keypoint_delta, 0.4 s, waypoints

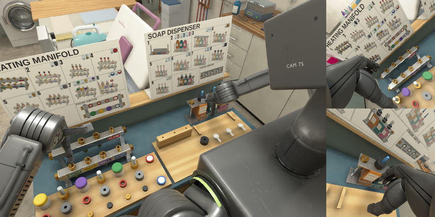R 220 649 674, 0 100 1, -1 -1 100, 56, tips 12 5 104, 18 74 106, 4 74 106, -11 74 102, -23 75 92. L -253 462 335, 0 100 0, 46 0 -89, 81, tips 13 10 103, 18 -89 104, 3 -90 105, -11 -90 102, -24 -88 86. Base. Camera 794, 1 69 72, 100 -1 0

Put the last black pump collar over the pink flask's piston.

R478561425507499492494501501t500500500m500500500l500500500 L500500500499501499499501499 B500500500
